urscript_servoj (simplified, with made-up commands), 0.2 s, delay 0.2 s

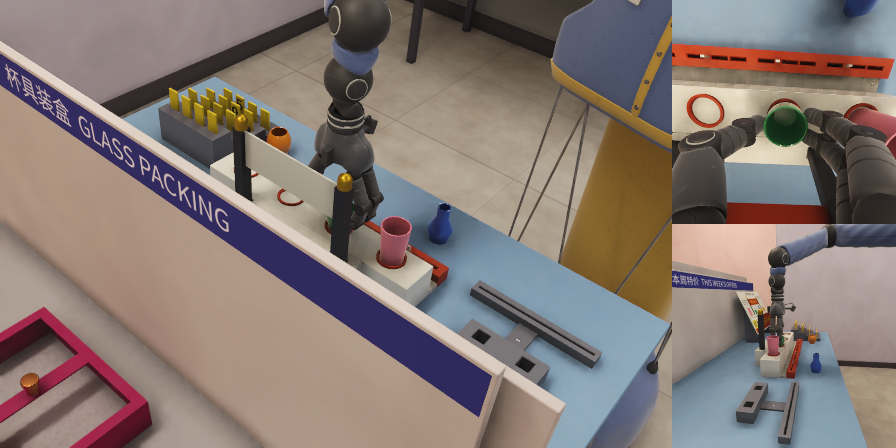R joints 106 29 -119 107 -66 8 62, 728 -115 116, -1 0 -100, -26 97 1, 46, tips 0 -35 177, 15 34 178, -15 33 178. Torso joints 694. Base. Camera 1329 681 942, -45 -61 -65, -83 56 6
servoj([1.8501, 0.4984, -2.0693, 1.8691, -1.1558, 0.1342, 1.0777])
rq_move(178)
set_thumb([0.000, -0.035, 0.177])
set_index([0.015, 0.034, 0.178])
set_middle([-0.015, 0.033, 0.178])
set_torso([0.694])
set_base([0.000, 0.000, 0.0000])

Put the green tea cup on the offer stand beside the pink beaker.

servoj([1.8628, 0.5020, -2.0609, 1.8758, -1.1672, 0.1449, 1.0808])
rq_move(159)
set_thumb([0.000, -0.042, 0.177])
set_index([0.015, 0.041, 0.178])
set_middle([-0.015, 0.040, 0.178])
set_base([0.000, 0.000, 0.0002])
